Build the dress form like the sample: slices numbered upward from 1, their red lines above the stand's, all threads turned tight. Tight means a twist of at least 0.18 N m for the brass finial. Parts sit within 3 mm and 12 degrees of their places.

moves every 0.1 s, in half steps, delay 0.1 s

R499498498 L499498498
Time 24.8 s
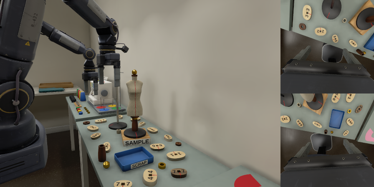C510 R464527431500600500569500427110e438445361 L423549505500600500569500427110e359453478

B502503501
B507509502
R497500502 B515518503
B522527505
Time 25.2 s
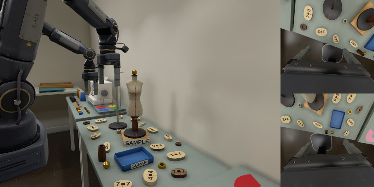C510 R464527436500600500569500428110e438445367 L422549509500600500569500428110e358453483

B528535507
B532541509
B537546510
B540551510
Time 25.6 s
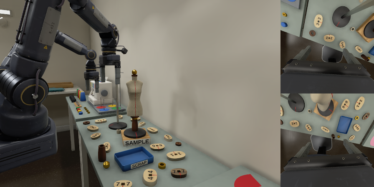C510 R460527461500600500571500429110e437445391 L417549533500600500571500430110e354453505

B540551510
L496498498 B541551510
B540550510
B536546510
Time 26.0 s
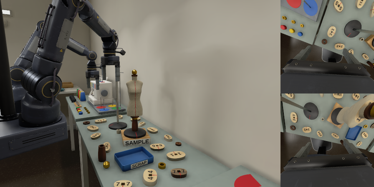C510 R455527493500600500573500432110e434445421 L410549563500600500573500432110e348453533

B533542509
B527534507
B521527505
B514518504
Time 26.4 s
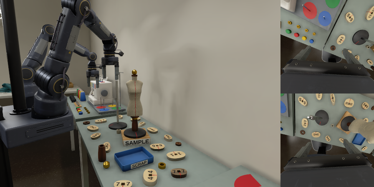C510 R451527514500600500574500433110e431445442 L404550584500600500575500433110e343453552

B508509502
hold
hold
hold
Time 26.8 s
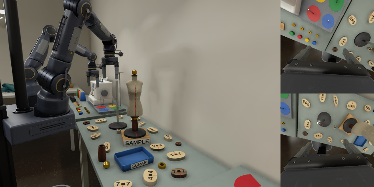C510 R451527517500600500575500433110e431445445 L403549586500600500575500434110e342453555

hold
R499508487500504500500
R500520465500508500500 L499498498
R501536436500516500500
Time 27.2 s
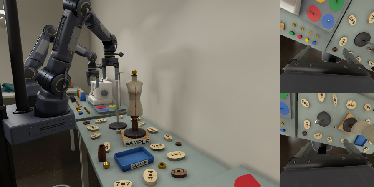C510 R451529514500600500573500431110e430444443 L403549586500600500575500434110e342453555

R502548415500522500460
R502556403498526501460
R502558398498530501460
R503558400498532501460
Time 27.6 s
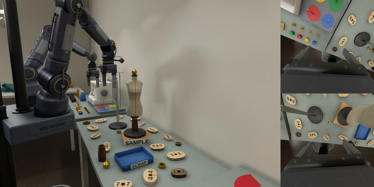C510 R452541494499600500558500419090e425444432 L403549586500600500575500434110e342453555

R503558400498534501462
R502558403498538501500
R501558401500540500500
R502556403500540500500
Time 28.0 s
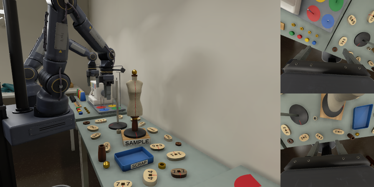C510 R453554473498600500534500406052e421444425 L403549586500600500575500434110e342453555

R503558400500542500500
R504560402499542498500
R504562402499542498500
R503562405499540498500
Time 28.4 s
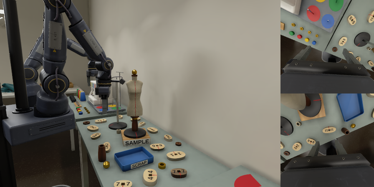C510 R454568452498600500503501400052e421444426 L403549586500600500575500434110e342453555

R504562406499538498500
R503566409499534498500
R506568414498530497500
R504560437498522497500
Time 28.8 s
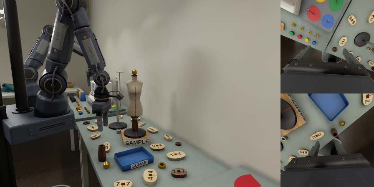C510 R455582433500600501477500403052e435448430 L403549586500600500575500434110e342453555

R499550461499512498500
R499538482500506500500
R499528494
R498514501
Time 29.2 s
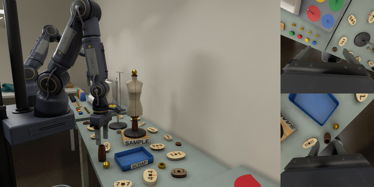C510 R455591428500600500471500404052e446455428 L403549586500600500575500434110e342453555

hold
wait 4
R499498498
hold
R497498499
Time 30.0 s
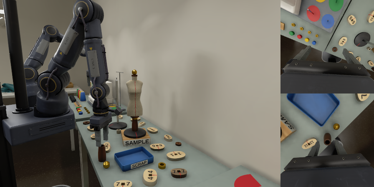C510 R455592428500600500471500404052e447455428 L403549586500600500575500434110e342453555

R497498499
hold
R497500499
R497514499
R496532500
R497548499500498500500
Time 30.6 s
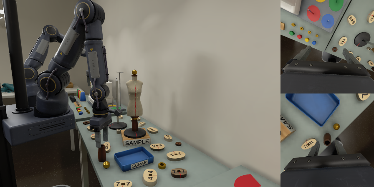C510 R455595428500600500471500404052e451458428 L403549586500600500575500434110e342453555

R496558498
R497556499
R497548499499500498481
R497530499
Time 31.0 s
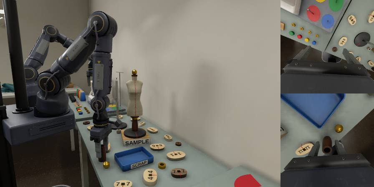C510 R455607428500600500472500404052e463471427 L403549586500600500575500434110e342453555

R499514498
hold
hold
hold
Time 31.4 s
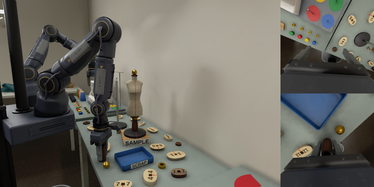C510 R455609428500600500472500404035e465473427 L403549586500600500575500434110e342453555

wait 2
R498496501
R498478501
R498460501
R496448509500502500500
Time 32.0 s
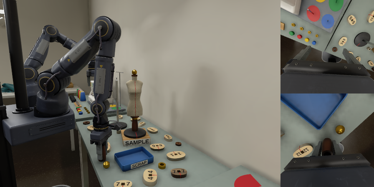C510 R455606428500600500472500404035e461468427 L403549586500600500575500434110e342453555

R495442522501502502500
R495428543502502503500
R496416559501502506500
R495414566502502508500e404432530
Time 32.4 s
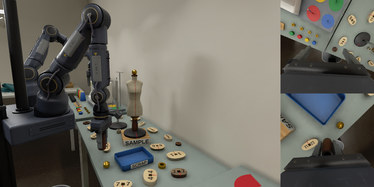C510 R454592435498600501470500404035e446454436 L403549586500600500575500434110e342453555

R494414571503502510500e403444498
R494412576503502512500e409460473
R496410582503502512500e426476463
R498408590503504510500
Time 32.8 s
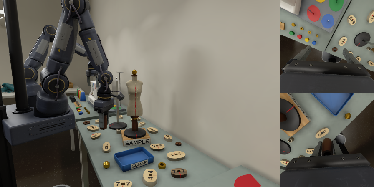C510 R453574451491600503469500405035e427444431 L403549586500600500575500434110e342453555

R499412592503504510500
R500416593502506508500
R502418597502508503500
R503420601502510499500
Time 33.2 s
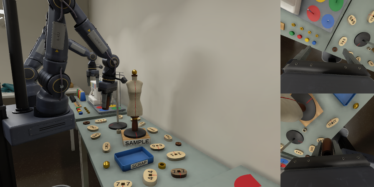C510 R453555470485599505465499406035e422444427 L403549586500600500575500434110e342453555

R503422601501512497500
R506426602499512494500
R508430605498514492500
R509436607495514491500
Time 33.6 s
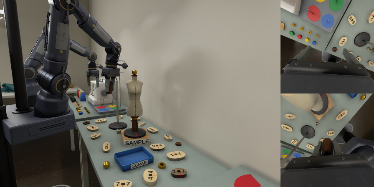C510 R454539492489599505457500410035e424443433 L403549586500600500575500434110e342453555

R510438609494514490500
R510442609495514489500
R509448607497512490500
R509458600498508492500
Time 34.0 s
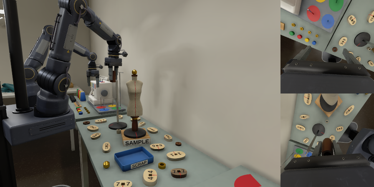C510 R457526516496600501448499415035e428444449 L403549586500600500575500434110e342453555

R508468586499504494500
R505480558498502497500
R503488531
R502494511
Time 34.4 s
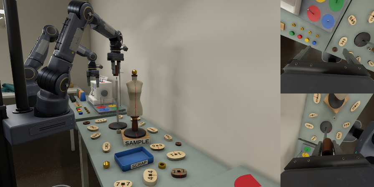C510 R458520532500600499445499416035e429446462 L403549586500600500575500434110e342453555

R499498503
hold
R499500498
hold
hold
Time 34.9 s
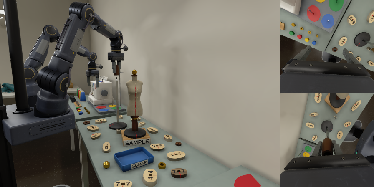C510 R458519534500600499445499416035e429446462 L403549586500600500575500434110e342453555

R500498496
hold
hold
hold
R501508497
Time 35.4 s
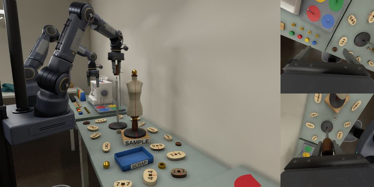C510 R458519533500600499445500416035e429446462 L403549586500600500575500434110e342453555

R502518496502500499500
R501528497
R499534498
R499538498
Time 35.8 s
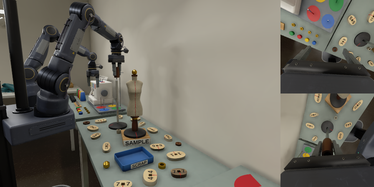C510 R459525533500600500445500416035e430446463 L403549586500600500575500434110e342453555

R499538498
R499548498
R499556498498500497500
R501536497486500481500
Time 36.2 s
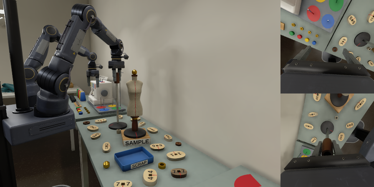C510 R459536533501600499445500416035e431448466 L403549586500600500575500434110e342453555

R504510495473500460500
R503496493465500446500
R505494492462500441500
R506492494462500441500
